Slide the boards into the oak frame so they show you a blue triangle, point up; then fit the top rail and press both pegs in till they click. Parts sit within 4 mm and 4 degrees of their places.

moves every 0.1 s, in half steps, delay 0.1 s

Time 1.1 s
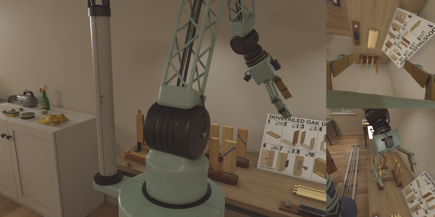C515 R632573527560580494539478590176e542410474

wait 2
R500498500
Re493508490
Re489514483
Re486518480
Re485518479
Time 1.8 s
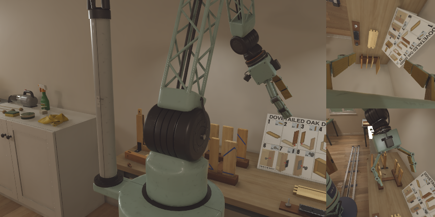C515 R632573527560580494539478590176e541412472

Re484522477
Re482526474
R500498500e481528472
Re481530472
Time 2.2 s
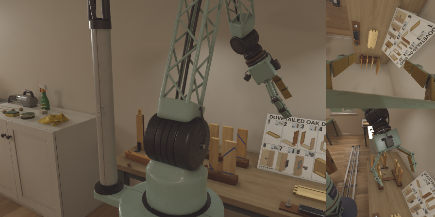C515 R632573527560580494538478590176e538416467

Re481532472
Re482534474
Re483534475
Re483534475
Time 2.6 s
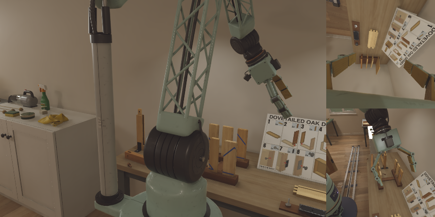C515 R632573527560580494538478590176e533425460

Re483534475
R500502500e484536477
Re485534479
Re488530482
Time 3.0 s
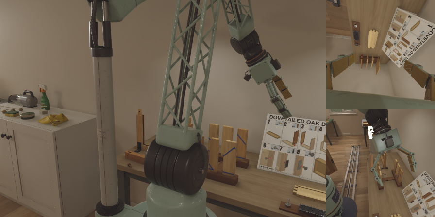C515 R632573527560580494539478590176e530432455

R500502500e491524487
Re493518490
hold
R500502500e498510497
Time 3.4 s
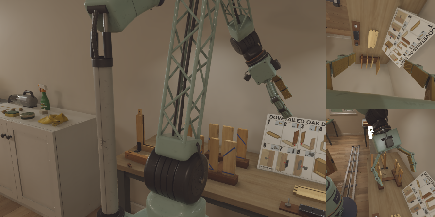C515 R632573527560580494538478590176e528435453

hold
hold
hold
hold
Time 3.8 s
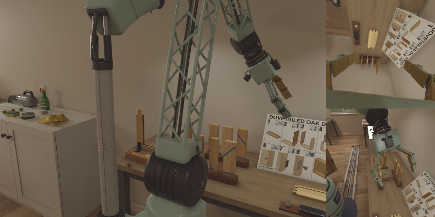C515 R632573527560580494539478590176e528436452

hold
B500502500
B500507500
B500513500
B500519500
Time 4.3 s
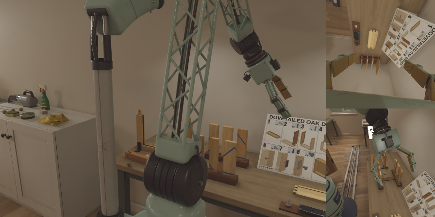C515 R631573527560580494539478590176e527436453

B500525500
B500530500
B500535500
B500540500
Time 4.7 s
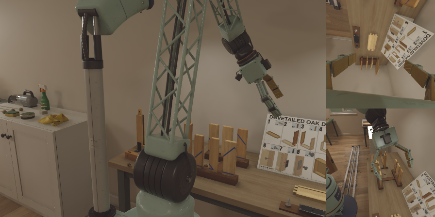C515 R622573532560580494539478590176e519436458

B500545500
B500549501
B500553501
B500557500
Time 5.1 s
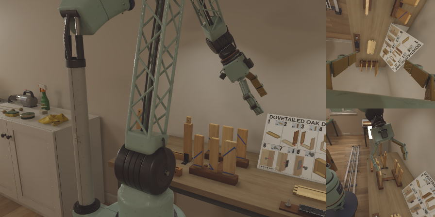C515 R604573544560580494538478590176e498436470

B500560500
B500563500
B500566500
B500569500
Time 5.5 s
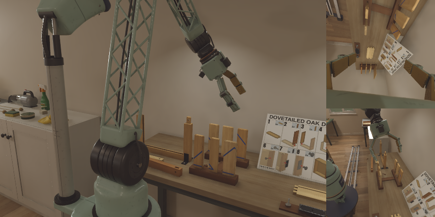C515 R585573555560580494538478590176e482436480

B500570501
B500571501
B500572500
B501573500
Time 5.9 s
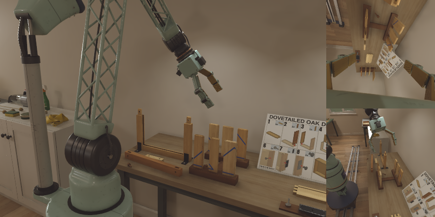C515 R557573573560580494538478590176e450436500

B501573500
B500572501
B500571501
B500569500
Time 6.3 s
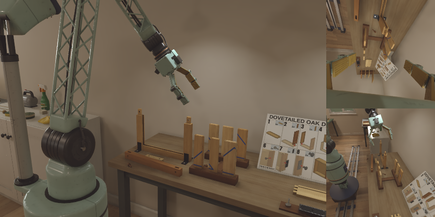C515 R530573589560580494538478590176e424436516

B500567500
B500565500
B500563500
B501560500
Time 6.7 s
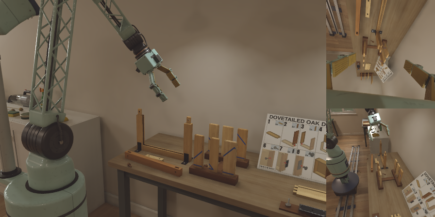C515 R509573602560580494538478590176e406436526

B501556501
B500552501
B500548500
B500544500
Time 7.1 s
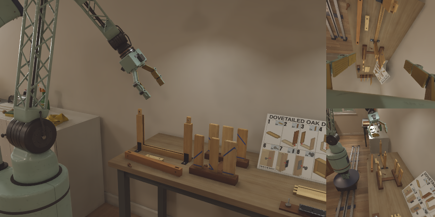C515 R489573614560580494538478590176e385436539

B500539500
B500534500
B500528500
B500523500
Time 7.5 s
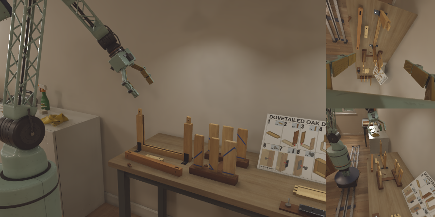C515 R473573624560580494538478590176e369436549

B500518500
B500512500
B500506500
hold
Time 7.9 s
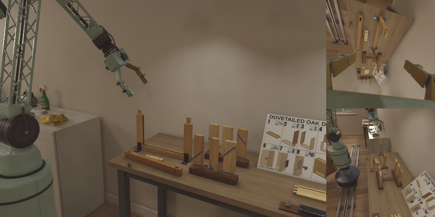C515 R467573627560580494538478590176e364436552

hold
R502500499500502500460
R513498494506508501460
R528498488513518501460
